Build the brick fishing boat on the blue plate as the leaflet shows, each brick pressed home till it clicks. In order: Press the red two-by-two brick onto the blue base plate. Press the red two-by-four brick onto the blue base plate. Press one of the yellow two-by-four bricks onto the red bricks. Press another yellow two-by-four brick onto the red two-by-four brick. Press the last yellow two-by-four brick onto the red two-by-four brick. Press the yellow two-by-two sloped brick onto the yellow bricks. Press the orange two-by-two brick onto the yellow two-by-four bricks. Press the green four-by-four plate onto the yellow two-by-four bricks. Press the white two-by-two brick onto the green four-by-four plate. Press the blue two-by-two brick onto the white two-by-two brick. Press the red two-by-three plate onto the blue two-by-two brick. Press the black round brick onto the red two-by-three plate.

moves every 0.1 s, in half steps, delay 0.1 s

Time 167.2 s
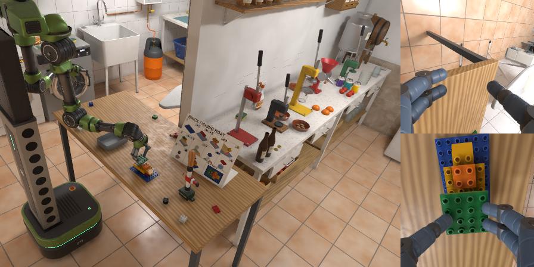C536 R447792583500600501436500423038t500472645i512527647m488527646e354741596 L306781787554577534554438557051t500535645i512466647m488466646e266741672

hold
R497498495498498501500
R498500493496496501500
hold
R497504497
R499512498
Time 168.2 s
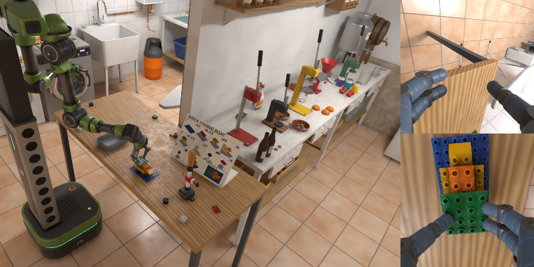C536 R447794582499600499437499422038t500472645i512527647m488527646e354741595 L306781787554577534554438557051t500535645i512466647m488466646e266741672

R499514498
R498516499
R498516499
R498514499
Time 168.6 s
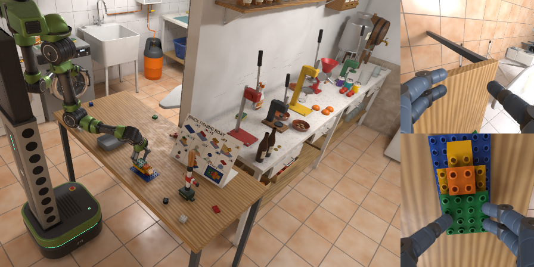C536 R447798582499600499437499422038t500472645i512527647m488527646e354741595 L306781787554577534554438557051t500535645i512466647m488466646e266741672

hold
R498510499
R498504499
hold
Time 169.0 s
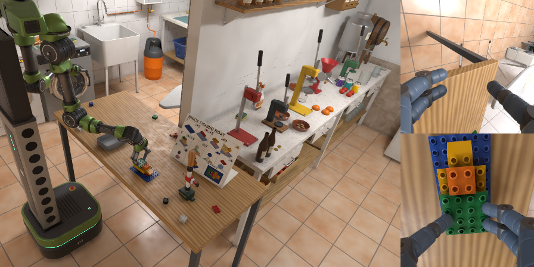C536 R447798582500600498437499422038t500472645i512527647m488527646e354740595 L305781787554577534554438557051t500535645i512466647m488466646e266741672

R498504499500500500500
hold
hold
R498498499
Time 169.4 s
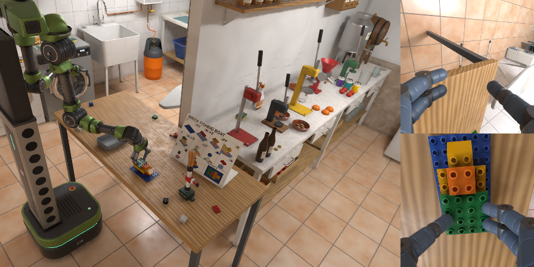C536 R447798582500600498437499422038t500472645i512527647m488527646e354741595 L305781787554577534554438557051t500535645i512466647m488466646e266741672

R500494500
R500496500
R500500500
R498508499
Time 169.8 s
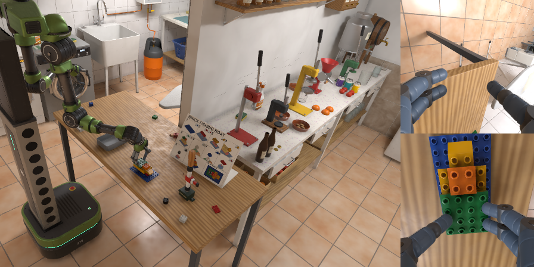C536 R447798582499600498437498422038t500472645i512527647m488527646e354741595 L306781787554577534554438557051t500535645i512466647m488466646e266741672

R496514499
R497514497
hold
R498508499
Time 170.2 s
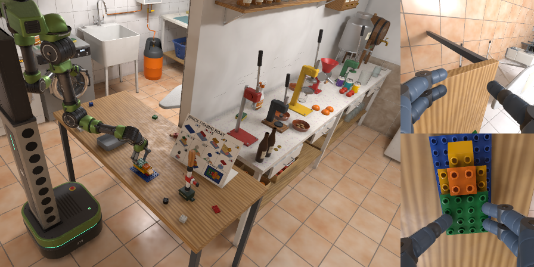C536 R447798582500600498437499422038t500472645i512527647m488527646e354740595 L305781787554577534554438557051t500535645i512466647m488466646e266741672

R498502499
hold
hold
hold
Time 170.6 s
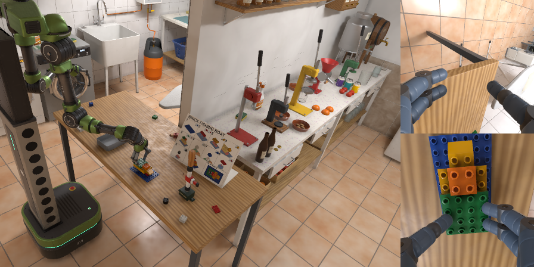C536 R447798582500600499437499422038t500472645i512527647m488527646e354741595 L306781787554577534554438557051t500535645i512466647m488466646e266741672

hold
R496500499t500522493i500483495m500483496
R498498499t500511497i500492497m500492498
Rt500498500i500503499m500503500
R497494497500502500500t500493501i500506500m500507500
R484484490501512498500t500492501i500507500m500508500
R472474480502522499500m500505500
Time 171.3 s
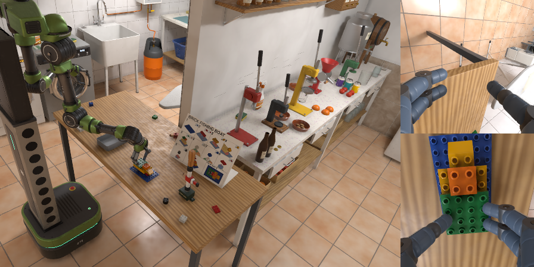C536 R447798582499600498437498422041t500471645i512529646m488529646e354741595 L306781787554577534554438557051t500535645i512466647m488466646e266741672

R463478474502528499500t500498500i500502500
R464488472502528499500
R474498479500520500500
R487500488
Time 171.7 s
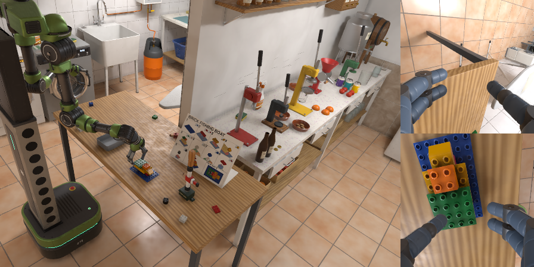C536 R442795579500600500427500432052t500465646i512534646m488534646e349741597 L306781787554577534554438557051t500535645i512466647m488466646e266741672

hold
hold
hold
hold
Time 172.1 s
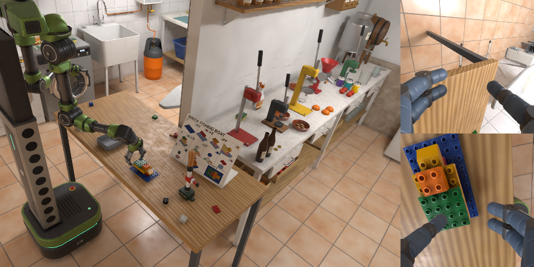C536 R441795577500600499424500435052t500465646i512534646m488534646e347741598 L306781787554577534554438557051t500535645i512466647m488466646e266741672

R498504499502500501500
R498510499
R499516498
R499522498
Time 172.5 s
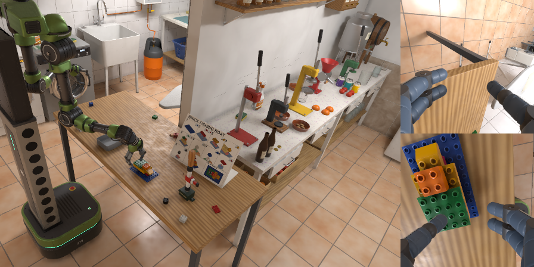C536 R441796577500600500424500435052t500465646i512534646m488534646e347741598 L306781787554577534554438557051t500535645i512466647m488466646e266741672

R497528497
R495534497
R491544494
R490552491
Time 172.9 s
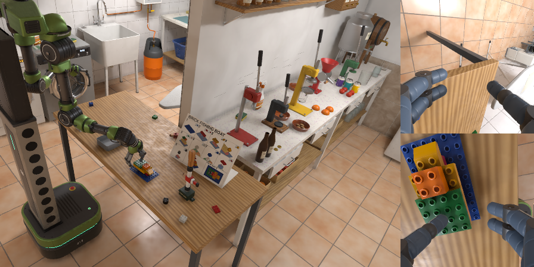C536 R441798578502600501424502435051t500466644i512534646m488534646e347741598 L305781787554577534554438557051t500535645i512466647m488466646e266741672

R491552494t500499502
R493546494496502507500
R495534497
R498518499t500501503
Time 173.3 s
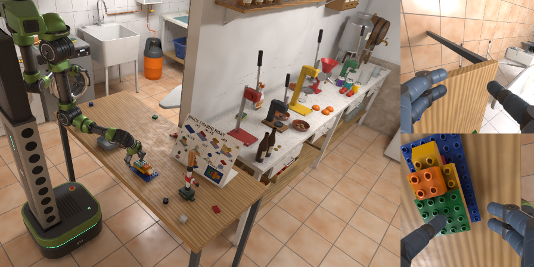C536 R441799577505600503424506435053t500464644i512534646m488534646e347741598 L304782787554577534554437557051t500535645i512466647m488466646e266741672

R500500500t500501503
R501486502t500501503
R501484502
Rt500501501
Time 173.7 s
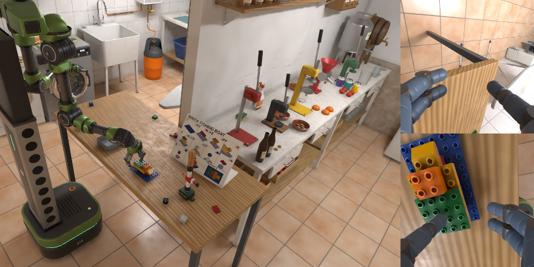C536 R441798577502600502424502435052t500465647i512534646m488534646e347741598 L306781787554577534554438557051t500535645i512466647m488466646e266741672

Rt500501499
hold
Rt500500499
hold
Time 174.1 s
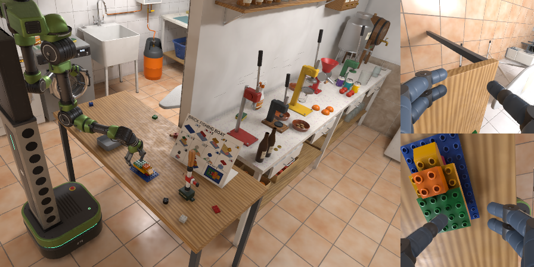C536 R441797577500600500424500436051t500466646i512534646m488534646e347741598 L306781787554577534554438557051t500535645i512466647m488466646e266741672

R506500493
R515500483
R520504480
R512512485
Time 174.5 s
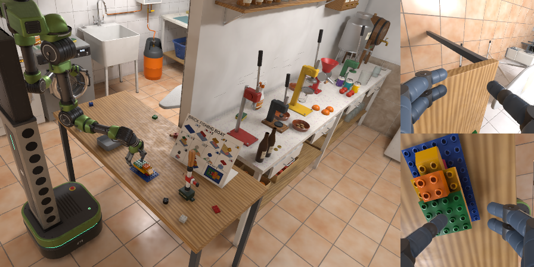C536 R442797576500600500424500436051t500466646i512534646m488534646e348741597 L306781787554577534554438557051t500535645i512466647m488466646e266741672

R504518491
R497524495
R493530494t500499500
R491540494
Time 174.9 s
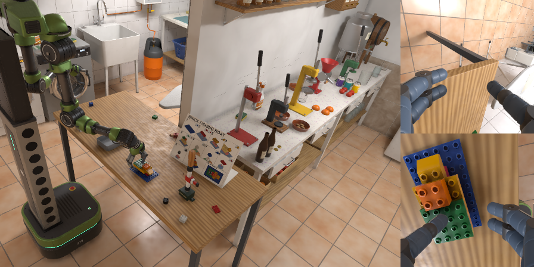C536 R444799575501600501424502435051t500466645i512534646m488534646e351741596 L305781787554577534554438557051t500535645i512466647m488466646e266741672

R491544494
hold
R493534496
R497524497t500500502
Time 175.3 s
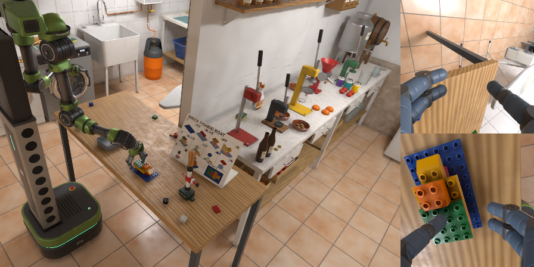C536 R443799575504600503424505435052t500464644i512534646m488534646e350741596 L305782787554577534554437557051t500535645i512466647m488466646e266741672

R498508499
R501492502t500501503
R501484502
Rt500501502
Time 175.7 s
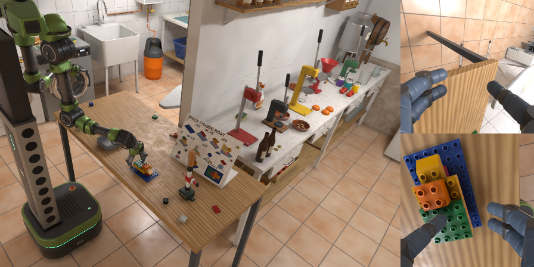C536 R444799575502600502424503435052t500465646i512534646m488534646e350741596 L306781787554577534554438557051t500535645i512466647m488466646e266741672

hold
R496494499t500500499
hold
hold
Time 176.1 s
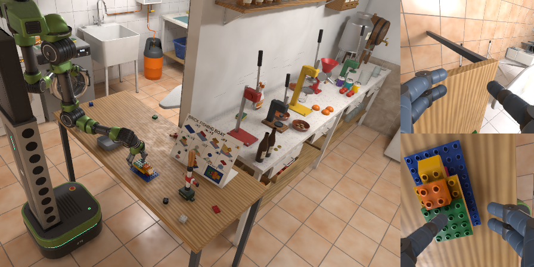C536 R444797575500600501424500436051t500465647i512534646m488534646e351741596 L306781787554577534554438557051t500535645i512466647m488466646e266741672

R492498514
R487500528
R485508527
R490516516
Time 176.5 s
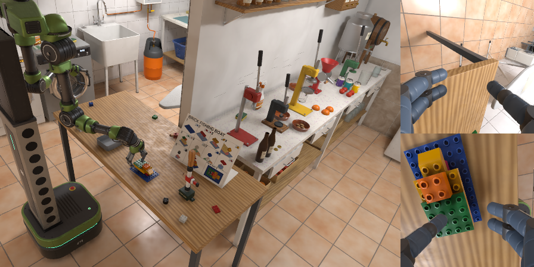C536 R443797578500600500424500436052t500465646i512534646m488534646e349741597 L306781787554577534554438557051t500535645i512466647m488466646e266741672

R491524504
R493530496
R493534494
R491542494
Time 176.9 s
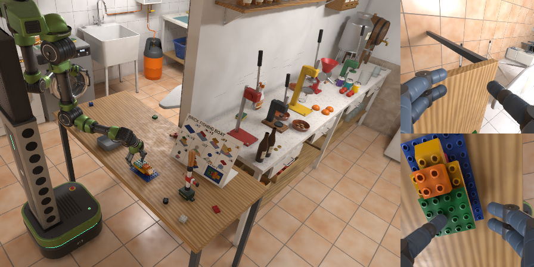C536 R442800579501600501424501436052t500465645i512534646m488534646e348741598 L305781787554577534554438557051t500535645i512466647m488466646e266741672

R491542494
R491538494
R495526497
R496512499
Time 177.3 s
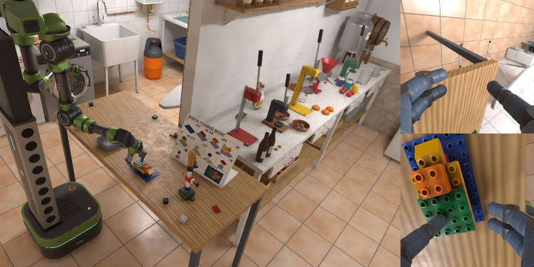C536 R442800579504600503424505435053t500464644i512534646m488534646e347741598 L305782787554577534554437557051t500535645i512466647m488466646e266741672

R500494500t500502502
R499480502t500502502
R499478502t500502502
Rt500502501
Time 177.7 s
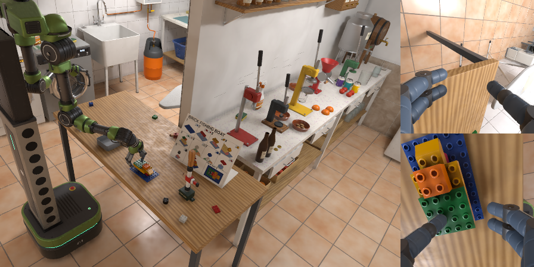C536 R442799579501600501424502436052t500465646i512534646m488534646e347741598 L306781787554577534554438557051t500535645i512466647m488466646e266741672

Rt500501500
Rt500500499
R499498498t500499499
hold
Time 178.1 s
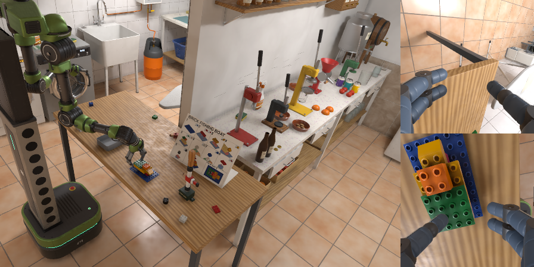C536 R442797579500600500424500436051t500466646i512534646m488534646e347741598 L306781787554577534554438557051t500535645i512466647m488466646e266741672

hold
hold
R499500498
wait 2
R491500487
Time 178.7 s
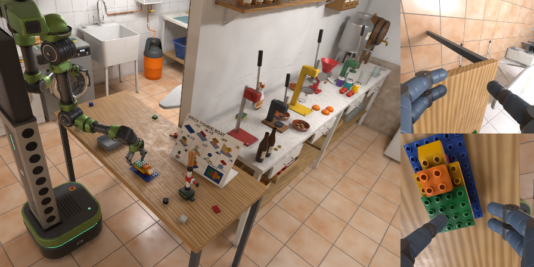C536 R442797579500600500424500436052t500465646i512534646m488534646e348741597 L306781787554577534554438557051t500535645i512466647m488466646e266741672

R483502477
R483508477
R489516487
R492524492
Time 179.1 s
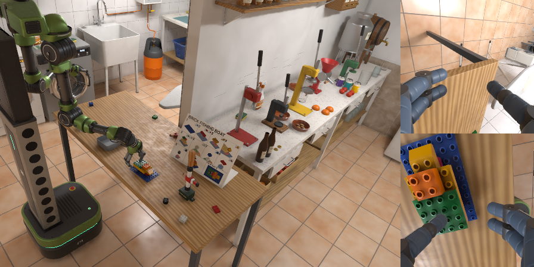C536 R440798576500600500424500436052t500465646i512534646m488534646e347741598 L306781787554577534554438557051t500535645i512466647m488466646e266741672

R493530494
R491534494
R489542493
R491544494
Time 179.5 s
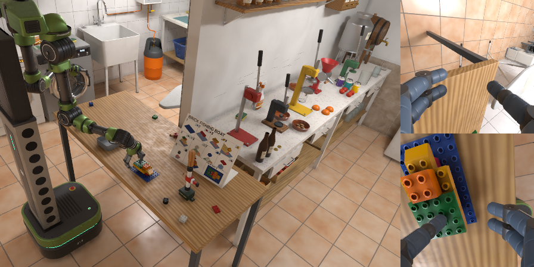C536 R440800576502600501424503435052t500464644i512534646m488534646e347741598 L305782787554577534554438557051t500535645i512466647m488466646e266741672

R493540494
R495528497t500502502
R498512499
R499496502t500503503
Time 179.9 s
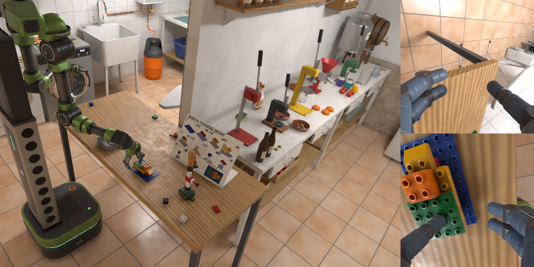C536 R439800575504600503424505435054t500463644i512534646m488534646e346741598 L305782787554577534554438557051t500535645i512466647m488466646e266741672

R501480502
R499480502t500503502
R500484500
Rt500501499
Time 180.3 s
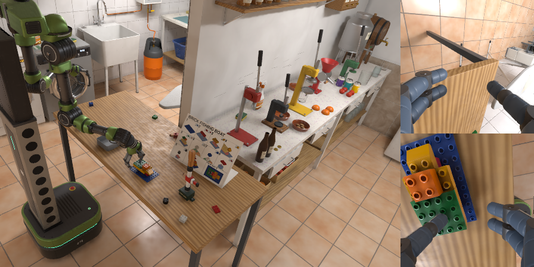C536 R440798576501600501424501436051t500466647i512534646m488534646e346741598 L306781787554577534554438557051t500535645i512466647m488466646e266741672

Rt500499499
hold
Rt500499499
hold
hold
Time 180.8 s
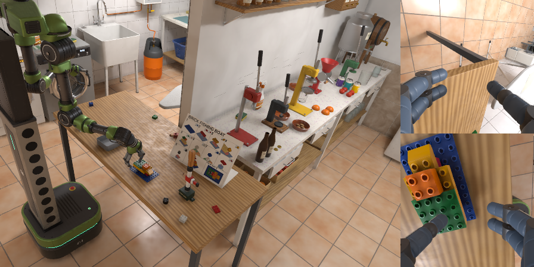C536 R440797576500600500424500436051t500466646i512534646m488534646e347741598 L306781787554577534554438557051t500535645i512466647m488466646e266741672

hold
R498494499501500498500
R497472505506496493500
R494450517512490487500
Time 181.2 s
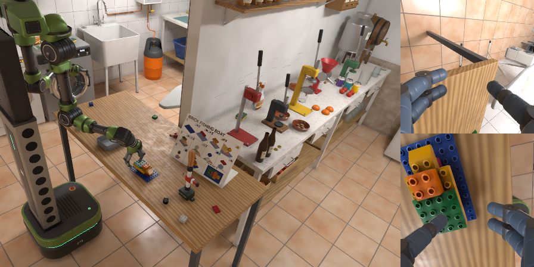C536 R440797576500600501424501435051t500466645i512534646m488534646e347741598 L306781787554577534554438557051t500535645i512466647m488466646e266741672

R486444544525480469500
R481450574535472451500
R479454604544466443500
R480454625543462445500
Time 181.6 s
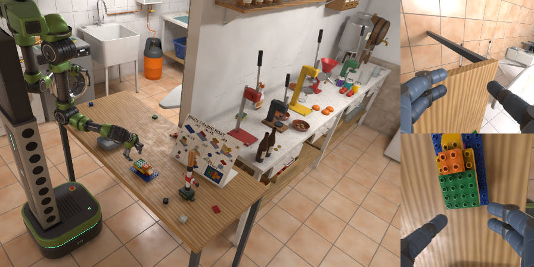C536 R438788585518597516434524429051t500466645i512534646m488534646e341741600 L306781787554577534554438557051t500535645i512466647m488466646e266741672

R483456630539460452500
R487462621535460462500
R489470598526464472500
R491478574520472480500
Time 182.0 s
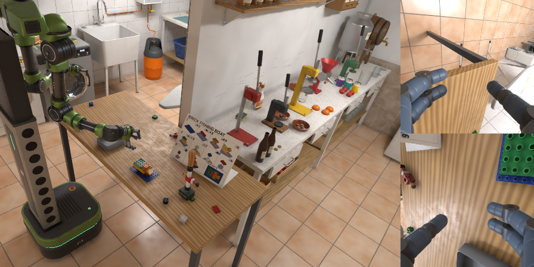C536 R437782604535585539459552425051t500466645i512534646m488534646e331740605 L305781787554577534554438557051t500535645i512466647m488466646e266741672

R495486544512482487500
R496492522
hold
hold
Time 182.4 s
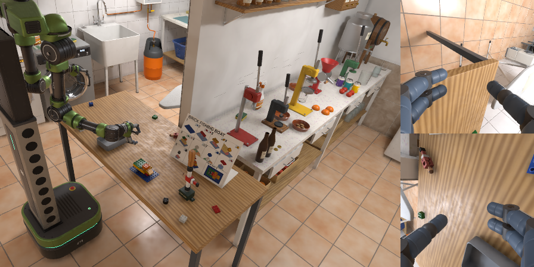C536 R436779614537578551474561426051t500466645i512534646m488534646e330740604 L306781787554577534554438557051t500535645i512466647m488466646e266741672

R499500498502500501500
hold
hold
B499497500
B497490500
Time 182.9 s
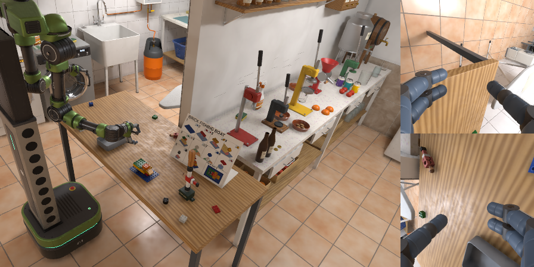C536 R436779614537577552474562426051t500466645i512534646m488534646e331740604 L306781787554577534554438557051t500535645i512466647m488466646e266741672

B494478500
B490467500
B487457500
B485449499
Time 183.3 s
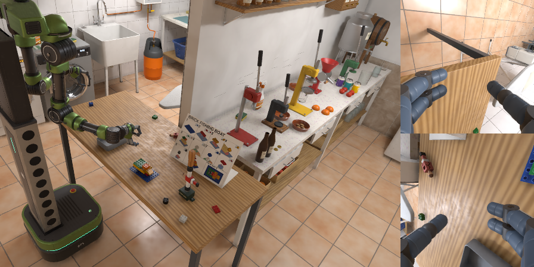C536 R439778608537577551474562426051t500466645i512534646m488534646e335740596 L309782780554577534554438557051t500535645i512466647m488466646e271741664

B483443499
B482440500
B482439500
B482440500
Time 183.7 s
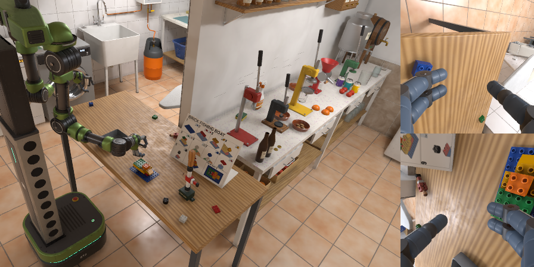C536 R452779584537577552474562426051t500466645i512534646m488534646e347740574 L323781756554577534554438556051t500535645i512466647m488466646e283741642

R498498501 B483444499
B485449499
B487456500
B490465500
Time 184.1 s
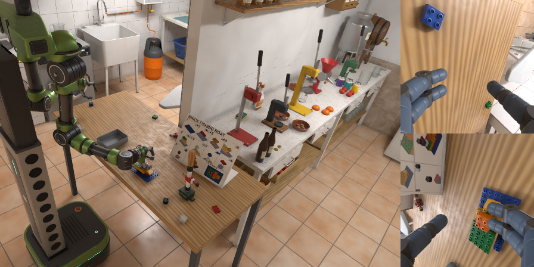C536 R465779561537577552473562426051t500466645i512534646m488534646e360740551 L336781733554577534554438556051t500535645i512466647m488466646e296741619

B493476500
B497488500
hold
hold
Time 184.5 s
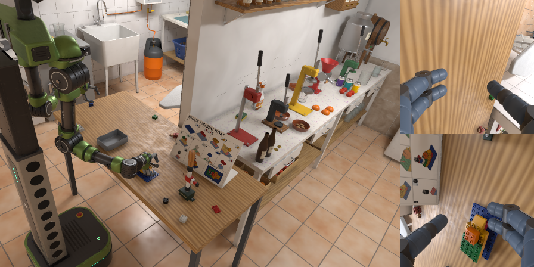C536 R471779550537577552473562426051t500466645i512534646m488534646e365740541 L342781723554577534554437556051t500535645i512466647m488466646e302741609

hold
hold
hold
hold
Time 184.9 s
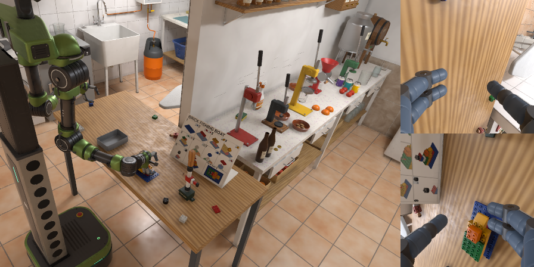C536 R470778552537577551474562426051t500466645i512534646m488534646e365740541 L341782725554577534554438557051t500535645i512466647m488466646e301741609

hold
hold
hold
R516504479493504496500
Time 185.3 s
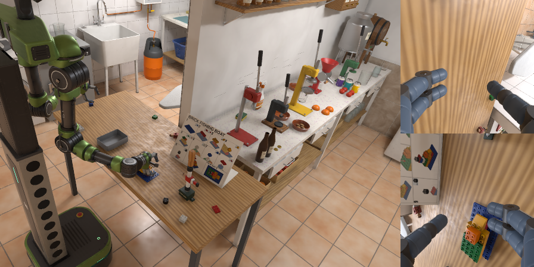C536 R471779551537577552473562426051t500466645i512534646m488534646e365740541 L341781724554577534554438556051t500535645i512466647m488466646e301741609

R537512452488510491500
R562522421479516486500
R577528402473518483500
R586530390467520485500
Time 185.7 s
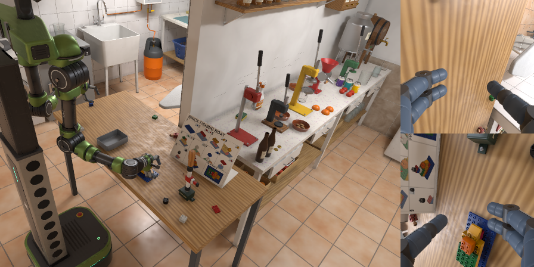C536 R476780545543578545473559424051t500466645i512534646m488534646e369740540 L341781724554577534554438556051t500535645i512466647m488466646e301741609

R590528385462518488500
R591526381458516493500
R591526381459516500500
R591524379460516510500
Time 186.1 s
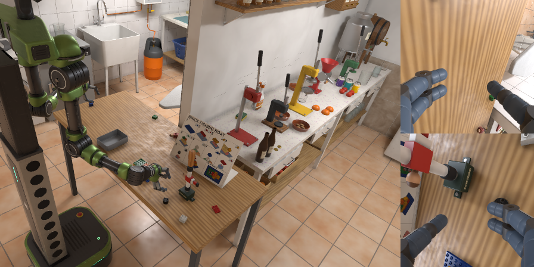C536 R491786525552582524468544416051t500466645i512534646m488534646e380741536 L341781724554577534554438556051t500535645i512466647m488466646e301741609

R591524381462514517500
R583520389465514522500
R571520403469512523500
R550526428477510517500
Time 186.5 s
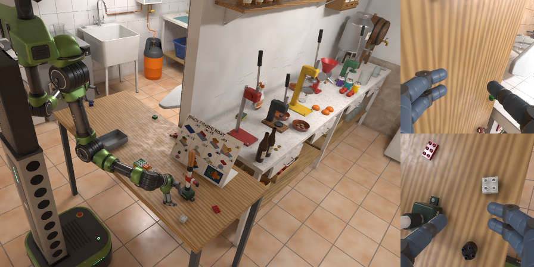C536 R507790505546589501459522412051t500466645i512534646m488534646e396739527 L341781724554577534554438556051t500535645i512466647m488466646e301741609

R531532452483508510500
R513526474
hold
hold
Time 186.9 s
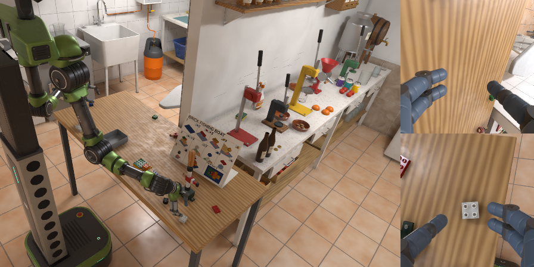C536 R514796495539592489453509412051t500466645i512534646m488534646e406736523 L341781724554577534554438556051t500535645i512466647m488466646e301741609

hold
hold
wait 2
R496496501
R496496501
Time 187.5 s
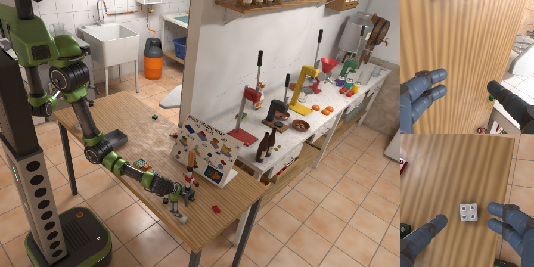C536 R514796494539591488453508412051t500466645i512534646m488534646e407736523 L341781724554577534554438556051t500535645i512466647m488466646e301741609

hold
hold
hold
R502504501503500511500t500503500i500498500m500498500
R506508500508500527500t500514497i500489498m500489498
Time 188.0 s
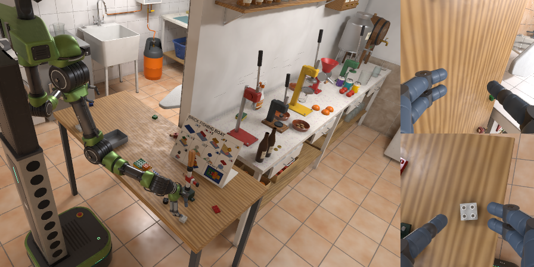C536 R513796495538592488453508412051t500466645i512534646m488534646e406736523 L341781724554577534554438556051t500535645i512466647m488466646e301741609

R513516499514500543500t500504500i500497500m500497500
R515524498516500552500t500515496i500488498m500488498
R515538500516500550500t500495501i500503501m500503501
R511548499512500540500m500503501
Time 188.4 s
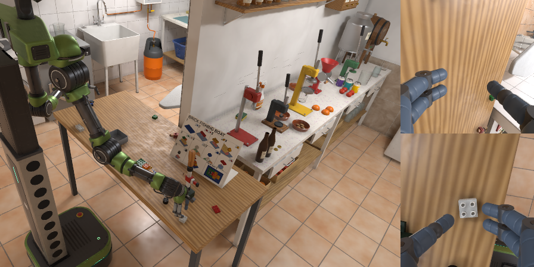C536 R515800495516599495451503413031t500477643i512525645m488525645e418731518 L341781724554577534554438556051t500535645i512466647m488466646e301741609

R502550501508500527500t500491502
R498544499t500496501
R496530501
hold
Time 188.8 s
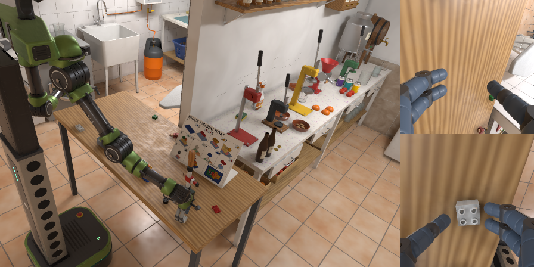C536 R516808495500600500451500413044t500469645i512530647m488530647e433721512 L341781724554577534554438556051t500535645i512466647m488466646e301741609

hold
hold
hold
R498498499502498501500t500504500i500496500m500496500
R498500499t500505500i500495500m500495500
